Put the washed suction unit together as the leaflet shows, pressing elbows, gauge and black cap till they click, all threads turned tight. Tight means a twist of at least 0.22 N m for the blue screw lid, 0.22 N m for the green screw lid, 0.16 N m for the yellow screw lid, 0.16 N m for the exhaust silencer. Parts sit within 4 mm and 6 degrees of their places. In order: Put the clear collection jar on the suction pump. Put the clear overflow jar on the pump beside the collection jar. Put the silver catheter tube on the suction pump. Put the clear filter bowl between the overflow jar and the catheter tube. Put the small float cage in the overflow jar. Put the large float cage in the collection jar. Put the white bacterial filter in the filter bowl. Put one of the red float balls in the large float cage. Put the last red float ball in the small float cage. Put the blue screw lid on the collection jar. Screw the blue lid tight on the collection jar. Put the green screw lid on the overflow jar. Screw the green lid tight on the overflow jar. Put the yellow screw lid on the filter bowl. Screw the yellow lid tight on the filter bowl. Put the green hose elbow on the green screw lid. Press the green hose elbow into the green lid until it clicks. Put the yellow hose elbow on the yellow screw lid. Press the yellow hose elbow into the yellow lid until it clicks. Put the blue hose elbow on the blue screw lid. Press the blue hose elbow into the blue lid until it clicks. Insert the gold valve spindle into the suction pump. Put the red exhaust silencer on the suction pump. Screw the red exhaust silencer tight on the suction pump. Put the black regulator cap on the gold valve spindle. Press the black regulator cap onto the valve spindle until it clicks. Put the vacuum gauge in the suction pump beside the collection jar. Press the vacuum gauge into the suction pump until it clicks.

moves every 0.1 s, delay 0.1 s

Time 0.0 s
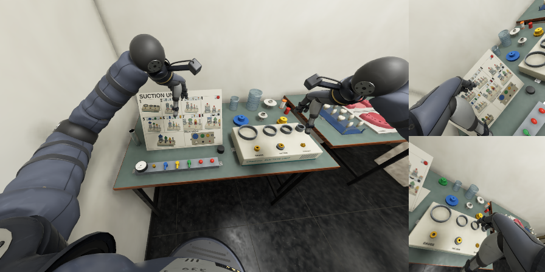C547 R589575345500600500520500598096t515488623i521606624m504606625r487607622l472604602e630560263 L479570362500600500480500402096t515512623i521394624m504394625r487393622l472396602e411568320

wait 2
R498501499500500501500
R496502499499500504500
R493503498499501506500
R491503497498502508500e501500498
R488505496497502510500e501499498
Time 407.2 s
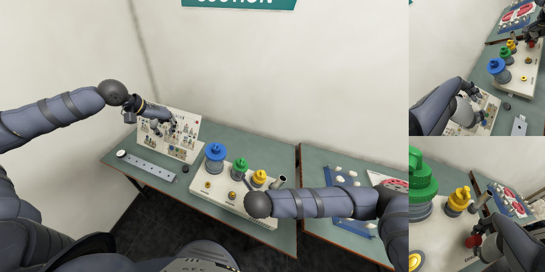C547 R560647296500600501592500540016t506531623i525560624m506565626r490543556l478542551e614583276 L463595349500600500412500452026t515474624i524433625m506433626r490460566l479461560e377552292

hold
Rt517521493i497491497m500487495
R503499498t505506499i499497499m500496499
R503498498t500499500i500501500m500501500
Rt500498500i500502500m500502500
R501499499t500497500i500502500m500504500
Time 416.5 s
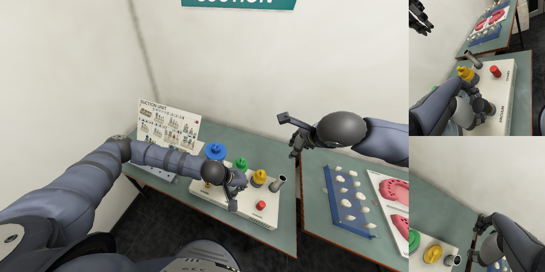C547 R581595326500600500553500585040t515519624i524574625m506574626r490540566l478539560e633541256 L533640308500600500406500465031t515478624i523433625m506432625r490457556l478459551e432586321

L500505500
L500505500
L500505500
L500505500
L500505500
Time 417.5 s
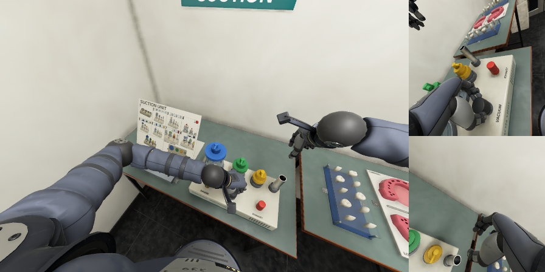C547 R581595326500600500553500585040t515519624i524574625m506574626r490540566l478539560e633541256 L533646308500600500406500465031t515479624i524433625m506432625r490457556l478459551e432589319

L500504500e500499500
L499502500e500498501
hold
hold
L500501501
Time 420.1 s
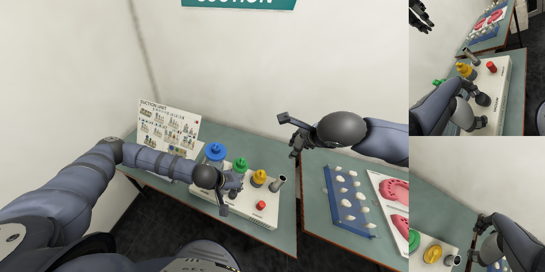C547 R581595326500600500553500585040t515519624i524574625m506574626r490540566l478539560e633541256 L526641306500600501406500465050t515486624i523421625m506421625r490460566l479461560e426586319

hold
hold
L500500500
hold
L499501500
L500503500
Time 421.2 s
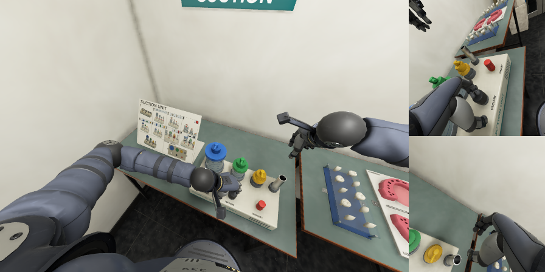C547 R581595326500600500553500585040t515519624i524574625m506574626r490540566l478539560e633541257 L526644306502600501406502465048t515486624i523423625m506423624r490460566l479461560e425589318

L498516500m501496502
L497517500i501496501m501495502
Li501495502m501494502
Lm500493502
Li501494502m500492503
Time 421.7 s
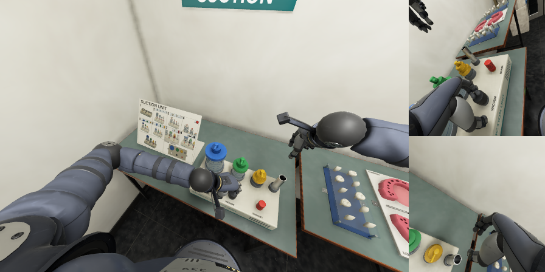C547 R581594326500600500553500585040t515519624i524574625m506574626r490540566l478539560e634541257 L527644306504600502406505465047t515486624i524424625m506424624r490460566l479461560e424590318

Li501493501
L498513500t500505500i501488501m500487502
L498499500t500509500i501481500m500480501
L497486501498499505500i501480500m501479501
L495479504499498503500i500490499
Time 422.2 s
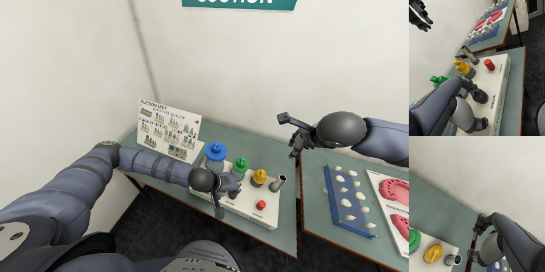C547 R581594326500600500553500585040t515519624i524574625m506574626r490540566l478539560e634541257 L525643305502600501406502465067t515492624i524409626m506409626r490460566l479461560e424589317

L486481506499495501500i500503500m500503499
L472488511500492500500i499507500m499509499
L461494516500489500500i500506500e463486490
L454498521500486501500m500504500
L452501522500485501500
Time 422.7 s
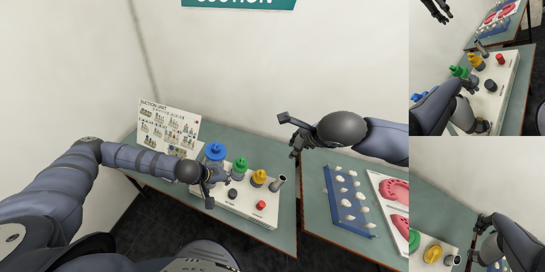C547 R581594326500600500553500585040t515519624i524574625m506574626r490540566l478539560e633541256 L512636312501600500412501452069t515495624i524411625m506411625r490460566l479461560e413583316

L452503522500484500500i500501500
L451504522500484500500
L450505522500483500500
L451505522500482500500
L451506522500482501500e472484474
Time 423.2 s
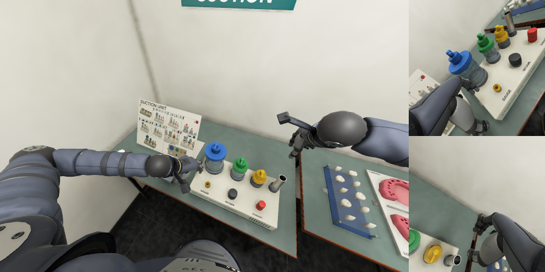C547 R581594326500600500553500585040t515519624i524574625m506574626r490540566l478539560e633541256 L488637323500600500429500430068t515495624i524412625m506411625r490460566l479461560e390577302

L452505523500482501500e476482477
L452505522500482500500
L452505521500482500500
L451506522500481500500
L452506522500481500500
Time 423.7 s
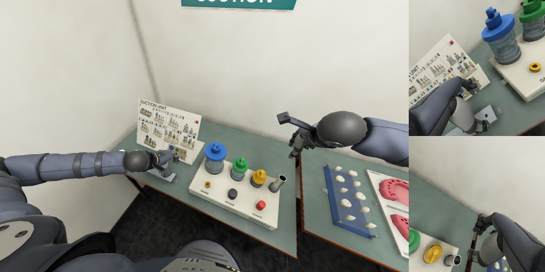C547 R581594326500600500553501585040t515519624i524574625m506574626r490540566l478539560e633541256 L459640336500600500460500409068t515495624i524412625m506411625r490460566l479461560e377568289

L453505522500482500500
L453505521500482501500
L452505521500481501500
L452506522500481500500
L451505522501481500500
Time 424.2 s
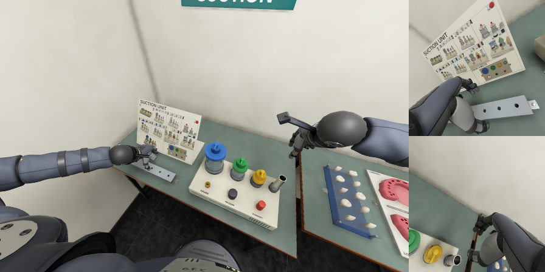C547 R581594326500600500553500585040t515519624i524574625m506574626r490540566l478539560e633541256 L433643348500600499494499400068t515495624i524412625m506411625r490460566l479461560e372563280

L451505522501482501500
L451506522500482501500
L452506522500483500500
L452506522500483500500e501499503
L452507522500483500500e503501507
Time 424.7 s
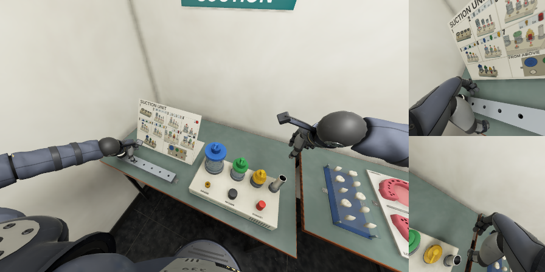C547 R581594326500600500553500585040t515519624i524574625m506574626r490540566l478539560e633541256 L407646360501600500527500404068t515495624i524412625m506411625r490460566l479461560e370561278

L452508522500484501500e504502509
L453509521500485501500e505507509
L457511520501487501500e506509510
L463514516501489500500
L475513512500492500500
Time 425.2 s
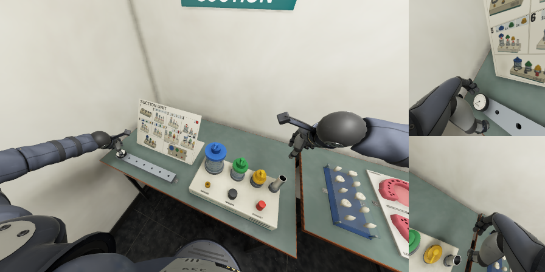C547 R581595326500600500553500585040t515519624i524574625m506574626r490540566l478539560e633541256 L382652372500600500552500415068t515495624i524412625m506411625r490460566l479461560e373564282

L486512506500495501500
L495506502
L499502500
L500500500500499500500
hold
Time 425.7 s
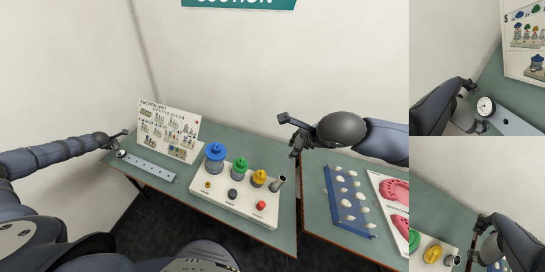C547 R581595326500600500553500585040t515519624i524574625m506574626r490540566l478539560e633541256 L377656374500600500558500418068t515495624i524412625m506411625r490460566l479461560e375567286

hold
L501508500
L501516500
L500519500
L500516501
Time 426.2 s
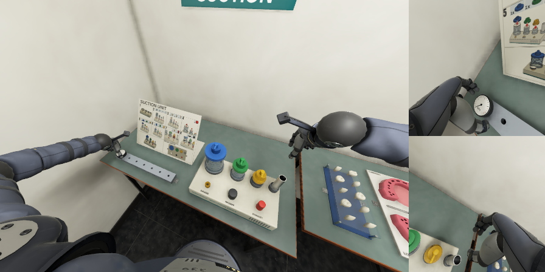C547 R581595326500600500553500585040t515519624i524574625m506574626r490540566l478539560e633541256 L377660374500600500558500419068t515495624i524412625m506411625r490460566l479461560e376569287

L500509500
hold
hold
hold
Lt500496500i500505500m500504500
Lt500495500m500505500
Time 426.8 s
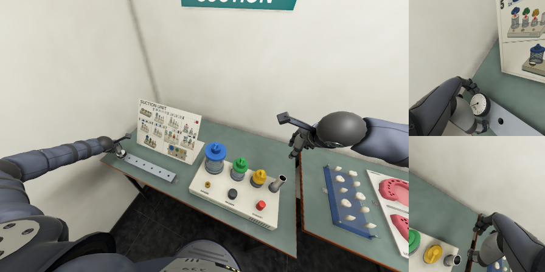C547 R581595326500600500553500585040t515519624i524574625m506574626r490540566l478539560e633541256 L377664374500600500558500419068t515495624i524412625m506411625r490460566l479461560e377571288

Li500505500m500505500
L500500500t500496500i500505500m500505500
Lt500496500i500505500m500505500
Lt500496500i500505500m500505500
Lt500496500i500505500m500505500
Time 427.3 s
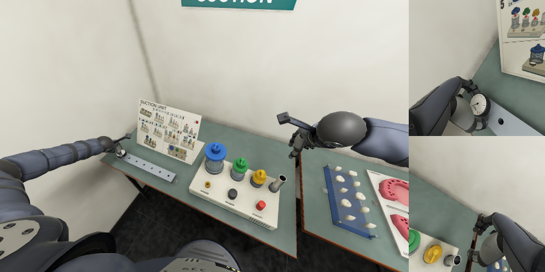C547 R581595326500600500553500585040t515519624i524574625m506574626r490540566l478539560e633541256 L377664374500600500558500419054t515489624i524420625m506419625r490460566l479461560e377571288

Lt500496500i500505500m500505500
Lt500498500i500501500m500501500
Lt501492499i499503499m500503499r500500499l500500499
Lt501487498i499506499m500505498r500500497l500500497
Lt501486498i499507499m500507498l501500497
L500499500t501485498i499509499m500508498r500500497
L500493500r500500497l501499498
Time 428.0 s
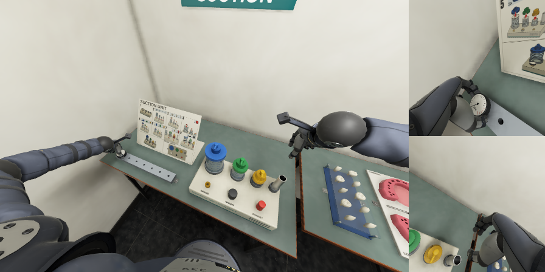C547 R581595326500600500553500585040t515519624i524574625m506574626r490540566l478539560e633541256 L377664374500600500558500419047t515485624i524422625m506422625r490460563l479460557e377571288

L500487500l500500498
L500484500r500500497l500500498
L502483499r500500497l500500498
L508482496
L517482493t500485498r500499498l500499498
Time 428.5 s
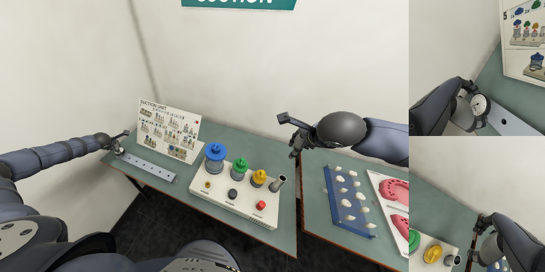C547 R581595326500600500553500585040t515519624i524574625m506574626r490540566l478539560e633541256 L378657374500600500558500419047t515485624i524423625m506422625r490460559l479460554e376568286

L529483488
L540484484
L545486481r499499499l500499499
L547489481e500498501
L548491481e502499505
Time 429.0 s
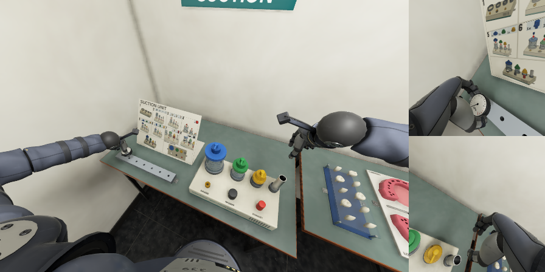C547 R581595326500600500553500585040t515519624i524574625m506574626r490540566l478539560e633541256 L396648366500600500558500419047t514485624i524423625m506422625r490459557l478459552e373565283

L548491481r500499499l500500499
L548492480
L548492480
L548493480
L548493481
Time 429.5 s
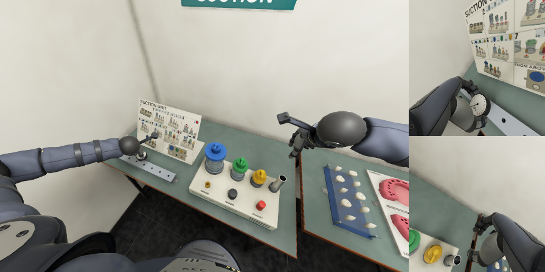C547 R581595326500600499553500585040t515519624i524574625m506574626r490540566l478539560e633541256 L420644356500600500558500419047t514485624i524423625m506422625r490458556l478458551e376567287

L548493481e517513521
L548492480e520513523
L548492480e524516524
L548492480e528518524
L548493481e532519525
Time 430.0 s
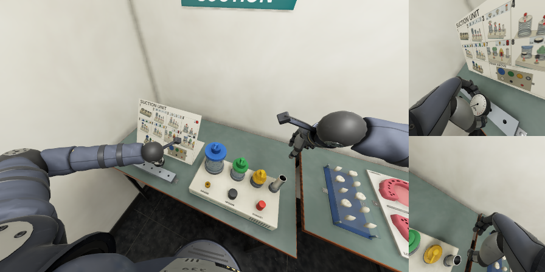C547 R581594326500600500553500585040t515519624i524574625m506574626r490540566l478539560e633541256 L448640344500600500558500419047t514485624i524423625m506422625r490458556l478458551e386575298

L548493481e536519525
L549493480e540519524
L549493480t502485498r500499500e544519522
L549494480e548506527
L549494480e553485535
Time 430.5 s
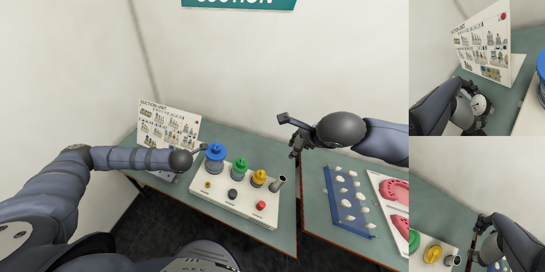C547 R581595326500600500553500585040t515519624i524574625m506574626r490540566l478539560e633541256 L474636333500600500558500419047t515485624i524423625m506422625r490457556l478458551e406585311

L548494481e557472536
L547496481e559475528
L544499482e556483518
L539502484e549490510
L528506488e536492505
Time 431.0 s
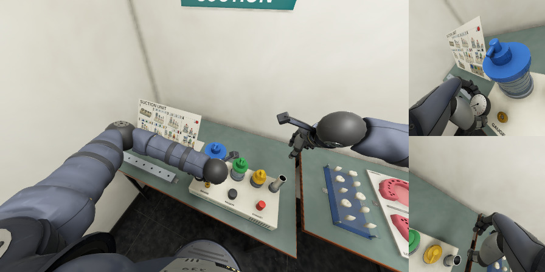C547 R581595326500600499553500585040t515519624i524574625m506574626r490540566l478539560e633541256 L499634323500600500558500419047t515485624i524423625m506423625r490457556l478458551e436576326

L517508493e523493503
L507506497e511494502
Le503497501
hold
hold
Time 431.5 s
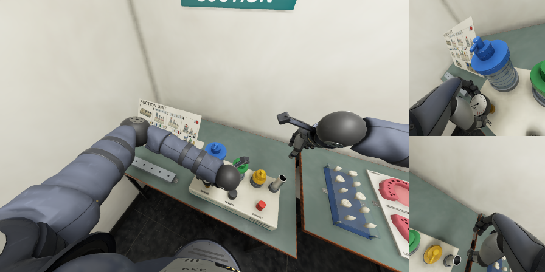C547 R581595326500600499553500585040t515519624i524574625m506574626r490540566l478539560e633541256 L506637320500600500558500419047t515485624i524423625m506423625r490457556l478458551e448572327

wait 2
L500502500
L500504501e502499500
L500505501e503496501
L500505500e504495501
L500505500e503495501
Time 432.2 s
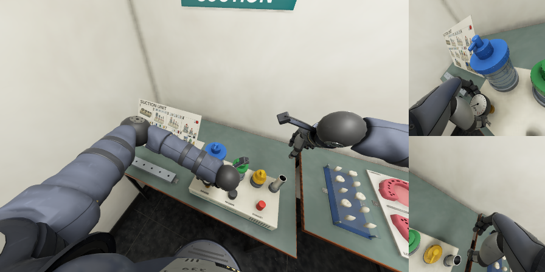C547 R581595326500600500553500585040t515519624i524574625m506574626r490540566l478539560e633541256 L506638321500600500558500419047t515485624i524423625m506423625r490457556l478458551e449572328

L500505500
L500505500
L499506500
L499505500
L500505500
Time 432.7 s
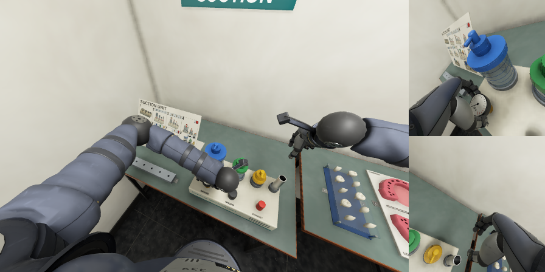C547 R581595326500600500553500585040t515519624i524574625m506574626r490540566l478539560e633541256 L506641321500600500558500419047t515485624i524423625m506423625r490457556l478458551e450572328

L500505499
L500505499
L500505500
L500505500
L500505500
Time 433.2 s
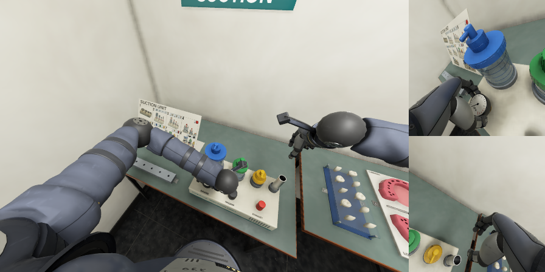C547 R581595326500600500553500585040t515519624i524574625m506574626r490540566l478539560e633541256 L506645321500600500558500419047t515485624i524423625m506423625r490457556l478458551e450573327

L500505500
L500505500
L500505500
L500505500
hold
